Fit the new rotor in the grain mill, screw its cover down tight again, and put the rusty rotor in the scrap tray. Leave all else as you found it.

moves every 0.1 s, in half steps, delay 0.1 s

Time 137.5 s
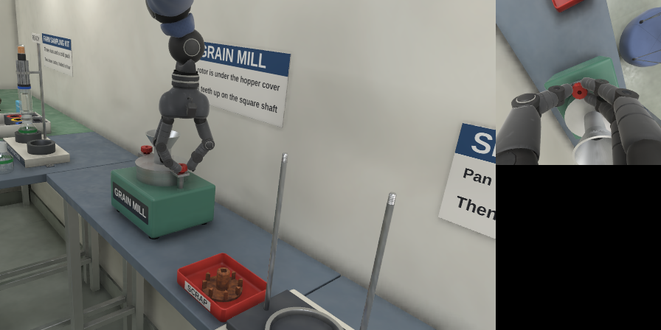C518 R468575475500600500404500472020t500477676i515515676m485523678e477456371

Rt500498500i500504500m500503500
Rt500493500i500512501m500507500
R496496505t500491501i500515501
R498496503500500500500t500495501i500515501m500504500
Ri500507501
Ri500501501
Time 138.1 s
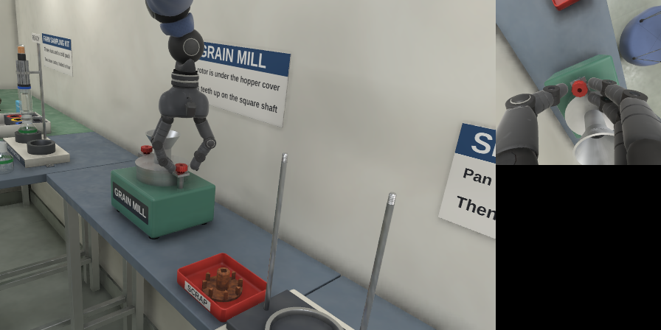C518 R468575477500600500404500472038t500469676i515530677m485529678e477456372

R497480500500498500500
R497450500500496500500e488474493
R494420501500490500500e478456489
R493404502500480500500e470450490
R483408517500474500500
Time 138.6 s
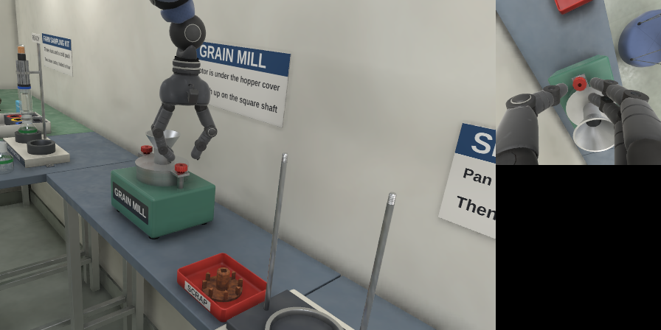C518 R467563476500600500406500466038t500470676i515530678m485529678e472447369

R462428539498474499500
R444458560498474499500
R434486573498474499500
R430500575500474500500e465496578
R427502576500474500500e462496576
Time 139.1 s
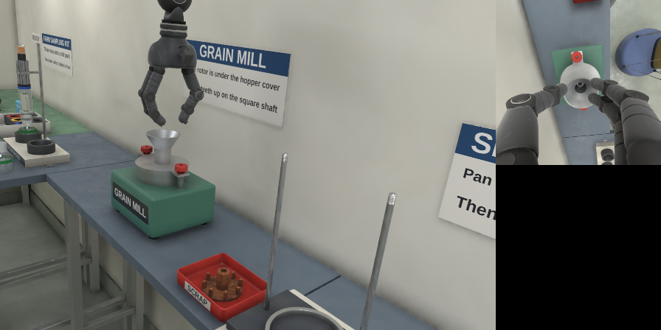C518 R455551490500600499417500444038t500470676i515530678m485529678e462441385

R431514571502474501500e467506572
R438538561502474501500e478522568
R458562544501472498500
R479586522501472498500
R492586504502478501500
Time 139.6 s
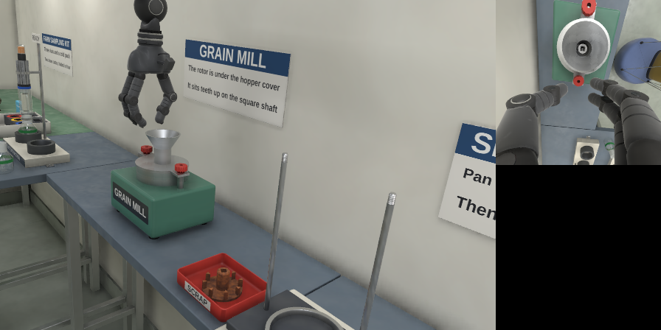C518 R440561506500600499435500424038t500470676i515530678m485529678e456446402

R497566498502488501500
R498538499503494500500
R496514499
R496500499
hold
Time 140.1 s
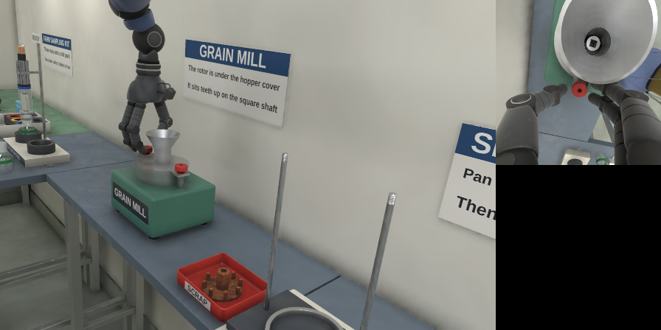C518 R440574507500600500442500419038t500470676i515530678m485529678e459451403

hold
R500500500500488500500i500499500m500499500
R498500499500474500500
R497500500500468500500e490490507
R496500502498470499500
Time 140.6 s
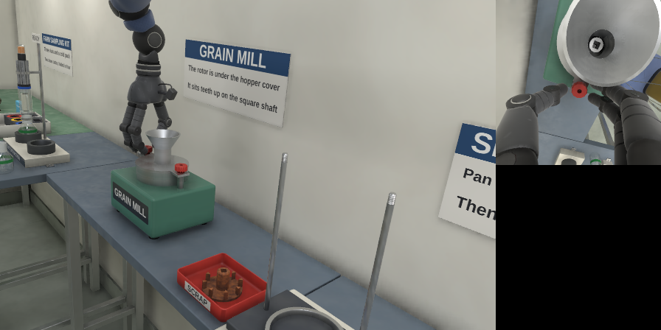C518 R440575506500600500453500412037t500470676i515529678m485529678e458450404

R497498500500482500500
R497500500500494500500
R498498499
Rt500504500i500496500m500496500
Rt500511500i500489500m500489500
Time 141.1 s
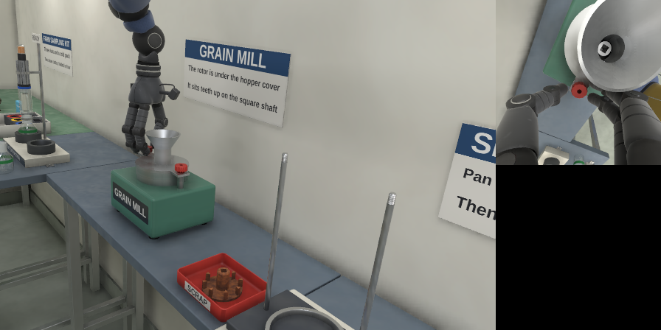C518 R440575507500600500463500407037t500470676i515529678m485528678e457449404

Rt500508498i500494498m500494498
Rt500502500i500497500m500498500
Rt500503499i500497499m500497499
Rt500516495i500488497m500487497
Rt500528488i500479492m500478492
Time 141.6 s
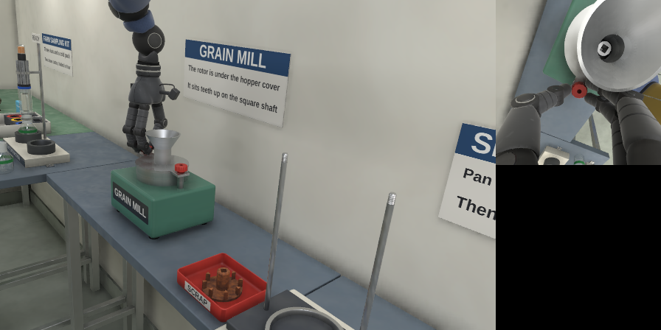C518 R440575507500600500463500407020t500478676i515519677m485521677e457449404

Rt500532484i500477490m500475489
R497498500500506500500t500529486i500481492m500477491
R497496498500540500500
R497496498500576500500t500529486i500481492m500476490
R497498498500592500500e524534500
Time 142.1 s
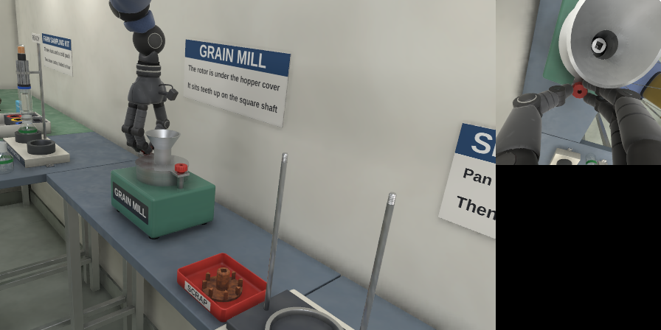C518 R440575507500600500438500422016t500480676i515516676m485520677e460452404

R497498498501596498500
R497496500501596498500t500528486i500482493
R497496500500588500500e518532503
R497498500500556500500
hold
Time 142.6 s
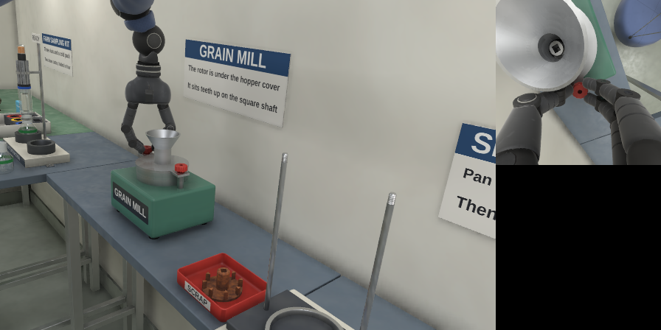C518 R440575506500600500401500488016t500480675i515516676m485521678e465459403

R498496503500506500500
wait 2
Rt500521491i500487495m500481493
Rt500507497i500496498m500493498
Rt500499500i500501500m500501500
Rt500498500i500502500m500502500
Rt500497500i500503500m500502500
Rt500496500i500503500m500503500
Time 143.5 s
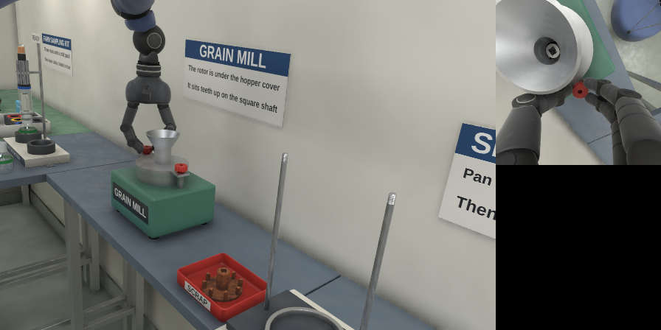C518 R440575506500600500401500490022t500477676i515519677m485524678e465459403

Rt500492500i500509500m500506499
Rt500494501i500510501m500505500
Ri500509501
Ri500504500
R496494499t500497500i500503500m500503500
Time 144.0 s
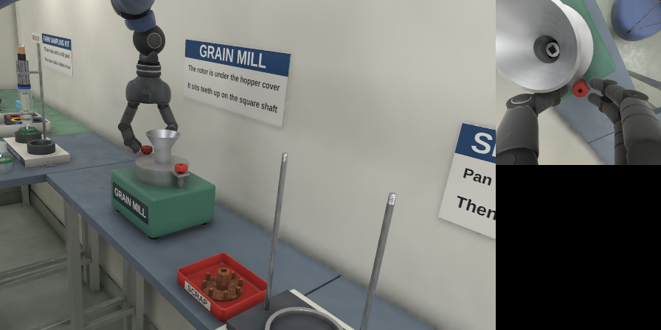C518 R440575506500600500401500490037t500470677i515530678m485529678e465459403

R496474499498496499500t500497500i500501500
R496450499498492499500t500495500i500503500m500504500
R494442498496482499500t500496500i500503500m500504500e474462501
R493446492494472498500t500496500i500504500m500504500e459448505
R489452487494466498500t500496500i500505500m500504500e459446502
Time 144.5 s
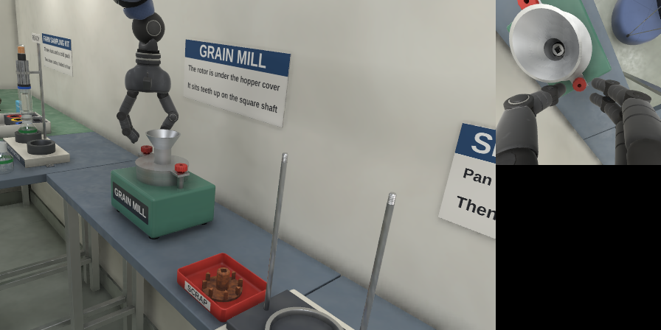C518 R440565506500600498402500479046t500465677i515534678m485534678e459450402

R484456481494466498500t500496500m500504500
R482460474492466497500t500495500i500505500m500505500
R480466470492466497500
R476470468494468495500t500495500i500505500m500505500
R474474464494468495500
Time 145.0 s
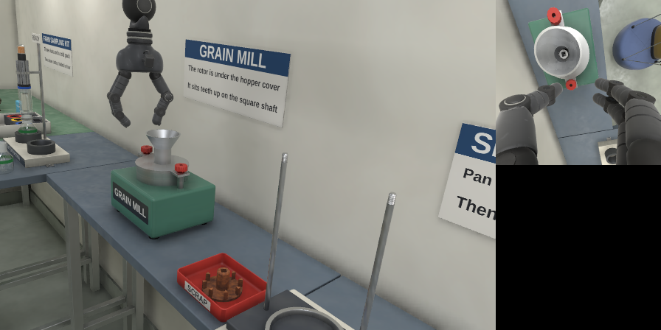C518 R436555499504600493414500449058t500459677i515540678m485540678e452438399

R473476463494466495500t500494500i500506500m500506500
R471480462495466496500t500496500i500504500m500504500e477468484
R472484460495466496500t500495500i500505500m500505500
R473484458494468495500
R472486460494468495500
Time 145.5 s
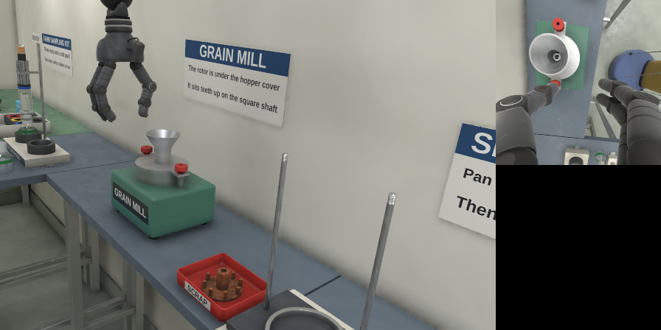C518 R429550488511599491435501424071t500452677i515546678m485546678e446429393

R469488460494466495500
R471488459496466495500
R473486463496470495500
R482492477498482496500
R492496494498494499500
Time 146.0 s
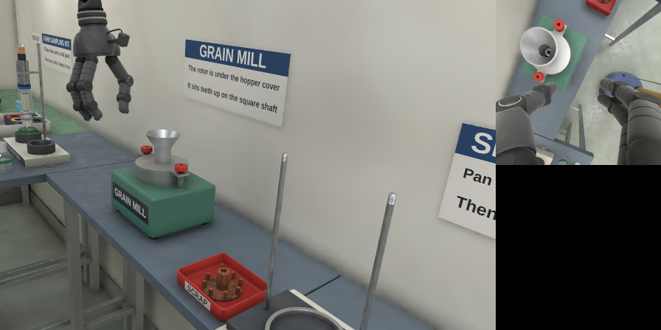C518 R423547477520598492461501408074t500451677i515547678m485547678e442422387

R497498500
hold
hold
hold
hold
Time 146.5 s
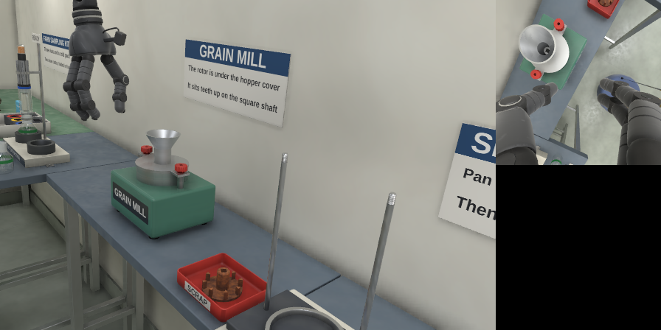C518 R423547477519598492461500408074t500451677i515547678m485547678e442422387

R496498499
hold
hold
hold
hold
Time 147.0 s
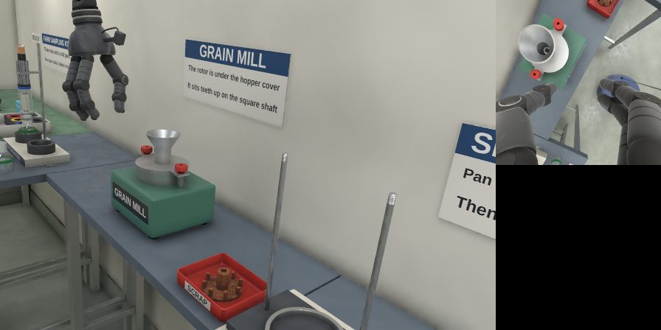C518 R422547477519598492461500408074t500451677i515547678m485547678e442422387

hold
hold
hold
hold
hold
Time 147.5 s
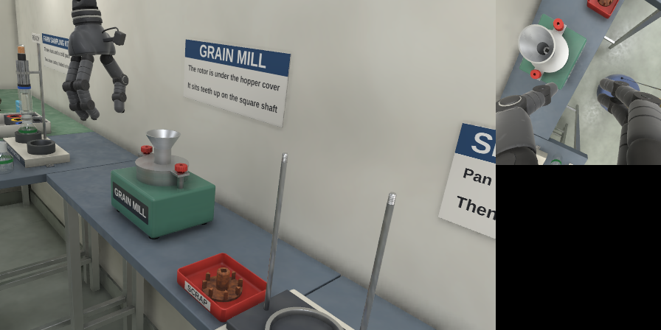C518 R422547477519598492461500408074t500451677i515547678m485547678e442422387

done
